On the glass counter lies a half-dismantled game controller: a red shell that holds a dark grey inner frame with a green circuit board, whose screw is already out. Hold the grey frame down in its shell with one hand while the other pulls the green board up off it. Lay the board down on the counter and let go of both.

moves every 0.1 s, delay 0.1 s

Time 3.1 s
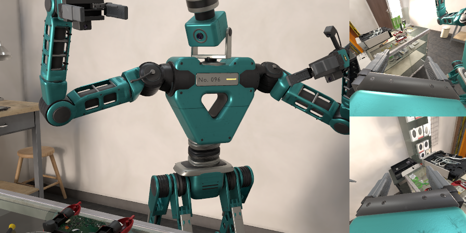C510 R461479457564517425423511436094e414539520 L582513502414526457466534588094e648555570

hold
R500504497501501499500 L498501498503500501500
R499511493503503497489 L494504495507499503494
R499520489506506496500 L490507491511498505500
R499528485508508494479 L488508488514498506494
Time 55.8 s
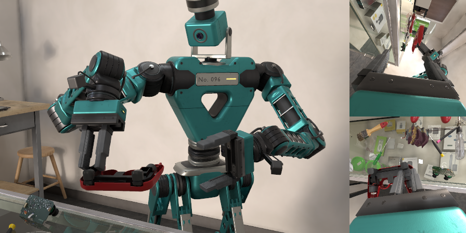C510 R457554422489583446404504527022e426542506 L513562453415517450490402484093e604567538

R475519480496517506500
R478526481496514505500
R484530485496509503500
R490531491497505502500
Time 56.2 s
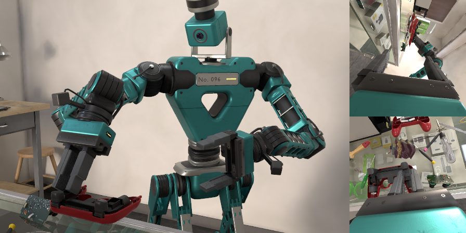C510 R447565414471579446411500546022e429545505 L513562452415517450490402484093e604567537

R495525497
R499518500
R500511500
R501507500
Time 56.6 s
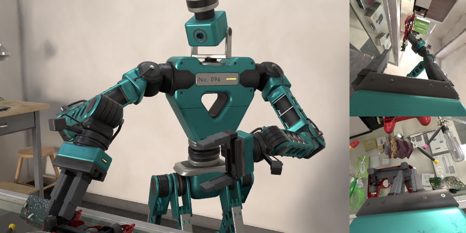C510 R446574413469578445412499548022e428548506 L513562453415516450490402484093e604567537

hold
hold
hold
R500502500500500499518
hold
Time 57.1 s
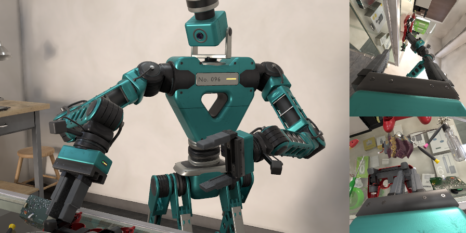C510 R446574413470578445412500548023e428548506 L513562453415516450490402484093e604567537

R500502500
hold
hold
hold
R501496501
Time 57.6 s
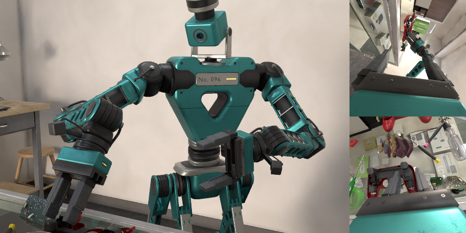C510 R446574413470578445412500548040e428548507 L513562453415516450490402484093e604567537

R503488505
R505480509500500500527
R506475511
R507474513500500500540
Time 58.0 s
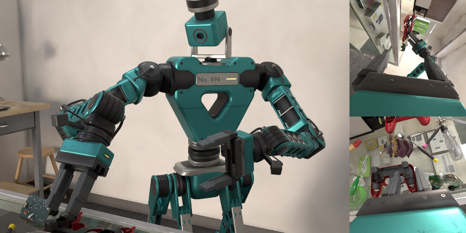C510 R447568416470578445412500548043e427546507 L513562453415516450490402484093e604567537

R508474515500500500540
R508476515501500500537
R507480513
R505487510500500500500
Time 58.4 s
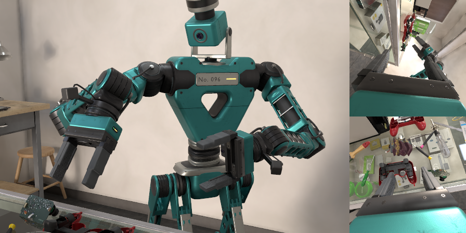C510 R451557422470578445412500548079e426543506 L513562453415516450490402484093e604567537

R502494505
hold
hold
hold
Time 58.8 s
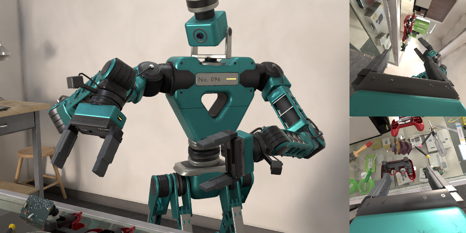C510 R452554424470578445412500548094e426542506 L513562453415516450490402484093e604567537

hold
hold
hold
hold
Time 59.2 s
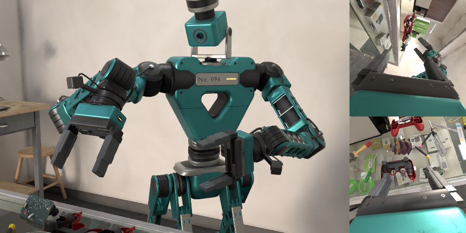C510 R452554424470578445412500548094e426542506 L513562453415516450490402484093e604567537

hold
hold
hold
hold
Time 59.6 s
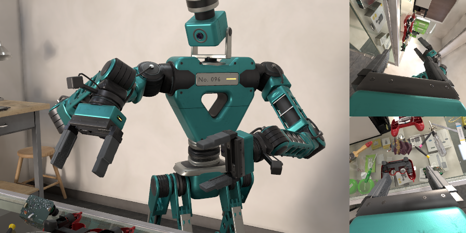C510 R452554424470578445412500548094e426542506 L513562453415516450490402484093e604567537

done
